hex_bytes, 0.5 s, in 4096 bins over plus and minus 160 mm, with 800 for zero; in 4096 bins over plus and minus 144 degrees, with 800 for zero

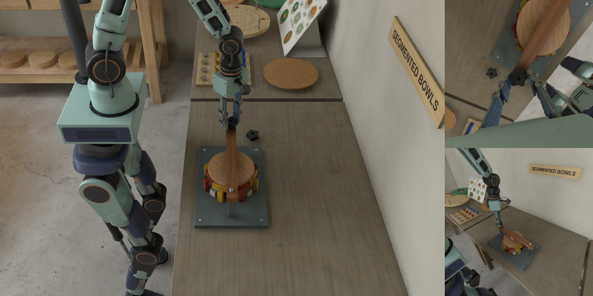R 23 874 1048, 0 100 0, -71 0 -70, 42. Base. Camera 1042, 0 69 72, 100 0 0

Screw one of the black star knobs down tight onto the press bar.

7EB7EF803802800B52C6F800800800
